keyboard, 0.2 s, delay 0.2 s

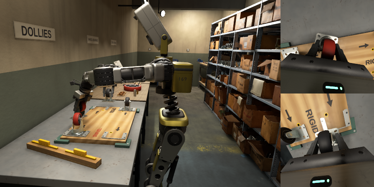R -233 356 1468, -4 95 -31, -99 1 16, 52. L -355 360 1140, -36 92 18, 45 0 89, 49. Base. Camera 470, 1 22 97, 100 -3 0

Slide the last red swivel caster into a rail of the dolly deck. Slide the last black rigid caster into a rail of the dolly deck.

R> a11 f4 s24 q1 x10 L> d26 s13 e8 x10
